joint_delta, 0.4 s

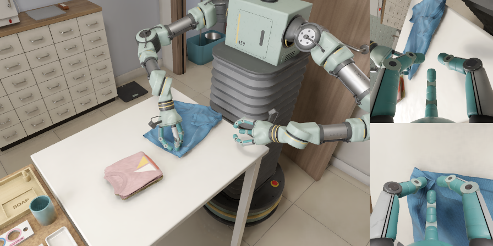R joints 75 22 -94 90 -119 59 -17, 541 31 861, 16 47 -87, -29 -82 -50, 20, tips 0 -18 146, 17 10 146, -15 9 147. L joints 23 71 -49 122 133 -47 -2, 343 173 915, 8 -88 -47, -87 17 -46, 26, tips 0 21 147, 18 -11 146, -19 -11 147. Torso joints 390. Base. Camera 1034 640 1642, -51 -57 -65, -74 67 0

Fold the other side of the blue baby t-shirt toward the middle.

R497499499499497498502487t500507500i494497500m507496500 L500500500500500500500499t500500500i500500500m500500500 B500500500
